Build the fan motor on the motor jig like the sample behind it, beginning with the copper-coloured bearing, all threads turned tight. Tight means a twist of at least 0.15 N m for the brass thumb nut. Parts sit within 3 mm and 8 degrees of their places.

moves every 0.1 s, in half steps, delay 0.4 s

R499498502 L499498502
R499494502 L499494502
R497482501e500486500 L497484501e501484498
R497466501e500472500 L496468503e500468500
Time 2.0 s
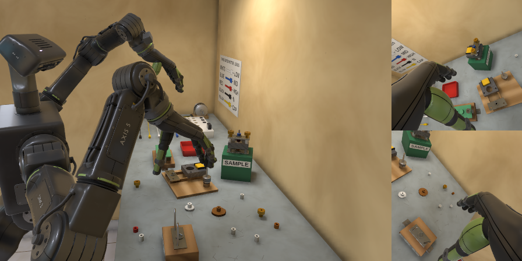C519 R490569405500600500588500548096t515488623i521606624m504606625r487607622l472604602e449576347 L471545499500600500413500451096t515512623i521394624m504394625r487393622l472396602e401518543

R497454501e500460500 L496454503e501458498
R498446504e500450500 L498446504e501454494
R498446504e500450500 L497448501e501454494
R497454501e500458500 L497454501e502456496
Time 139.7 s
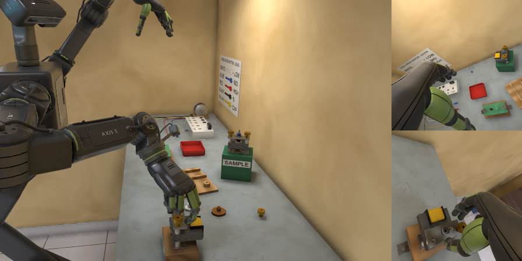C519 R489602407502600498580497440043t515518624i524576625m506576625r490540566l479539559e419548364 L460501531500600500410500457096t515512623i521394624m504394625r487393622l472396602e394484576

R465502456m495492498
R466502458m494486498
R488500459i497495500m497486497
R515498465i495488499m500496499
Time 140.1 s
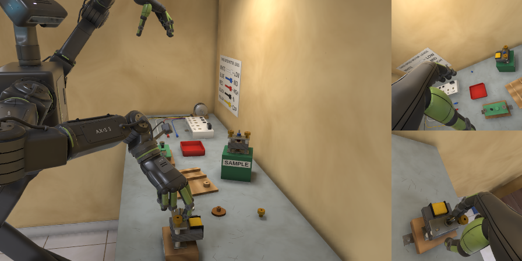C519 R485601409504600499581497442046t515518624i524576625m511583626r490540566l479539559e415545363 L460501531500600500410499457096t515512623i521394624m504394625r487393622l472396602e394484576

R524496481m501502500
Ri500499500m501504501
hold
Ri501502501
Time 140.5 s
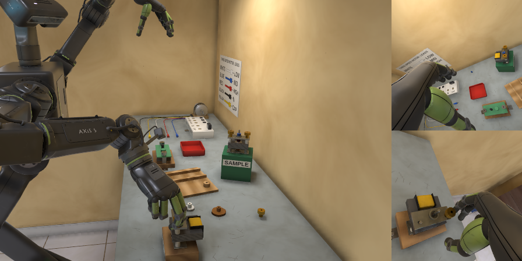C519 R481602400503600498580497440044t515518624i525580626m505574625r490540566l479539559e407541360 L460501530500600500409500457096t515512623i521394624m504394625r487393622l472396602e394484576

R497492501i500501500
R503462506500498500500
R516434516500494500500
R545438539500488500500 L496498503
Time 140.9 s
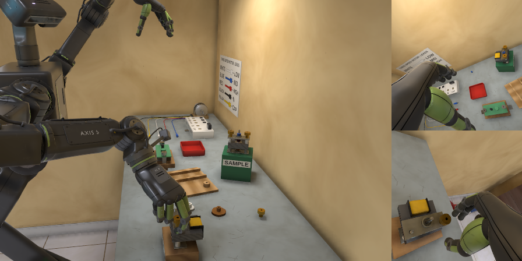C519 R484602397502600498580497440043t515518624i524575625m506576625r490540566l479539559e408541360 L460501531500600500410499457096t515512623i521394624m504394625r487393622l472396602e394484576

R572460560500486500500
R588486572500484500500e601542540
R592504574498482499500e596536549
R592512574498480499500e589528554
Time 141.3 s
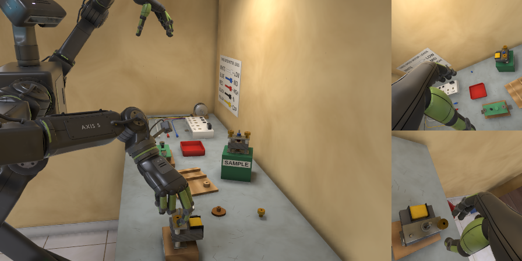C519 R486595399502600498581497441043t515518624i524576625m506576625r490540566l479539559e409542361 L460501531500600500410500457096t515512623i521394624m504394625r487393622l472396602e394484576

R587516573501480498500e580530558
R587514573501478498500e574526561
R588516572499478497500
R592516574499478497500
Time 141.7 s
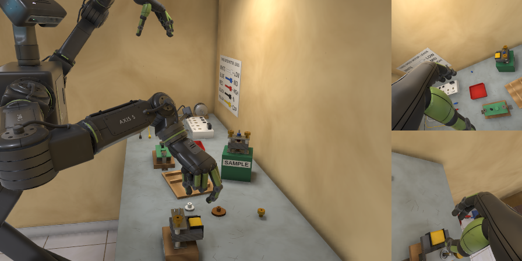C519 R504591412502600499587498451043t515518624i524576625m506576625r490540566l479539559e429550369 L460501531500600500410500457096t515512623i521394624m504394625r487393622l472396602e394484576

R588520572501480498500
R587530571501480498500
R580544562500482496500
R562568550500484496500e531524563
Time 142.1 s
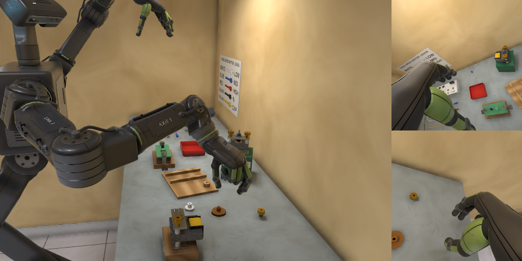C519 R523594428502600499594498466043t515518624i524576625m506576625r490540566l479539559e445556382 L460501531500600500410500457096t515512623i521394624m504394625r487393622l472396602e394484576

R540582531499488497500e518526546
R521576516499492497500
R507558504501494498500
R498534499
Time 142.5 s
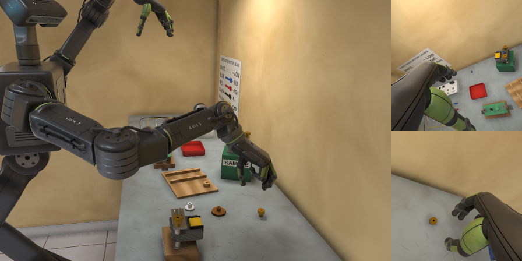C519 R542601443501600500598498480043t515518624i524576625m506576625r490540566l479539559e457560400 L460501531500600500410500457096t515512623i521394624m504394625r487393622l472396602e394484576

hold
R497498501
hold
R498498499t500505500i500495500m500496500
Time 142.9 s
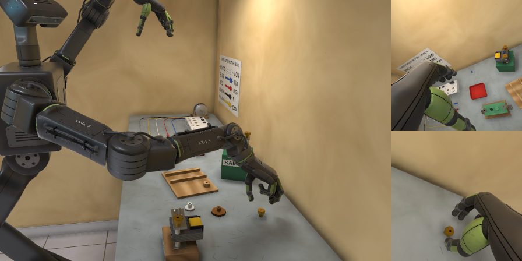C519 R548617448502600500599498487043t515518624i524576625m506576625r490540566l479539559e459565407 L460501531500600500410500457096t515512623i521394624m504394625r487393622l472396602e394484576

R497508489
R496518482499500497500t500501500i500499500m500499500
R496526486t501504500i500499500m500498500r500500499
R496526495t500499500m500501500r499500500
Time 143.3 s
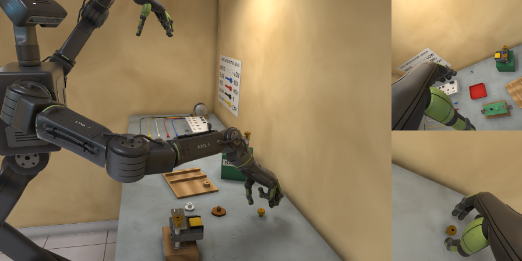C519 R548618448502600500599498487043t515518624i524576625m506576625r490540566l479539559e459566407 L460501531500600500410500457096t515512623i521394624m504394625r487393622l472396602e394484576

R497514501t501504500i500497500m500498500
R498504504t500499500i501500500m501500500r500500501
Rt500505499i500499500m500498500r501500500
Rt500499500r500500501
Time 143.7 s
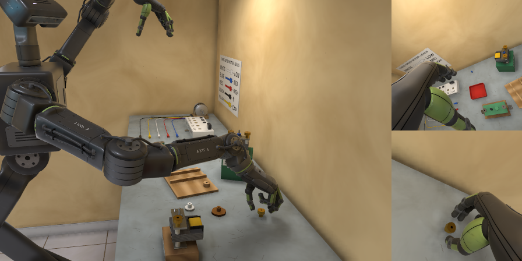C519 R548622445503600500599497488037t515521624i524573625m506573625r490540566l479539559e458568405 L460501531500600500410500457096t515512623i521394624m504394625r487393622l472396602e394484576

Rt500504500i500495500m500496500
Rm500496500
R497496501t500504500i500495500m500496500
Rt500504500i500495500m500496500
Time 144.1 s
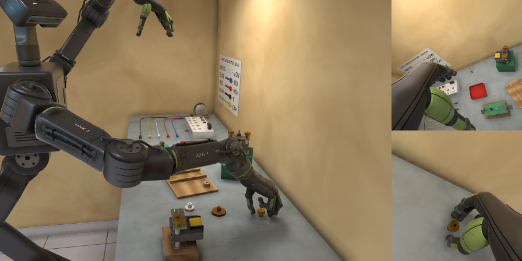C519 R548625445503600500599497488033t515523624i524571625m506572625r490540566l479539559e458569406 L460501531500600500410500457096t515512623i521394624m504394625r487393622l472396602e394484576

Rt500504500i500495500m500496500
Rt500504500i500495500m500496500
Rt500504500i500495500m500496500
Rt500499500i500499500m500496500
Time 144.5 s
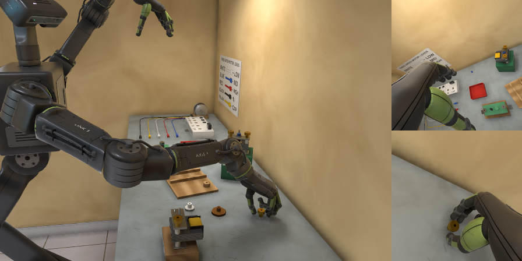C519 R548625445503600500599497488025t515527624i524567625m506568625r490540566l479539559e458569406 L460501531500600500410500457096t515512623i521394624m504394625r487393622l472396602e394484576

Rm500496500
Rm500496500
Rm500495500
Rm500495500
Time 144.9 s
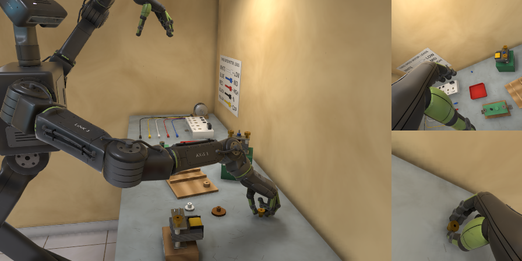C519 R548625445503600500599497488017t515530624i524562626m506563625r490540566l479539559e458569406 L460501531500600500410500457096t515512623i521394624m504394625r487393622l472396602e394484576

Rt500502500i499499500m500500499
Rt500507499i499497499m500500499r500500498l500500499
Rt500506499r500500497l500500498
Ri500497499m500498500l500500497
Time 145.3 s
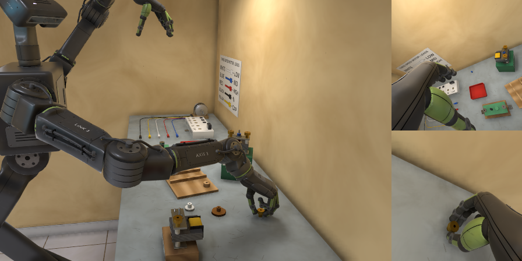C519 R548625445503600500599497488016t515529624i524562626m506558625r490540566l479539559e458569406 L460501531500600500410500457096t515512623i521394624m504394625r487393622l472396602e394484576

Rt500505499i500496499m500497499r500500497
Rt501506499r500500497l500500498
Rr500500497l501501498
R496490500t501506498l501501498
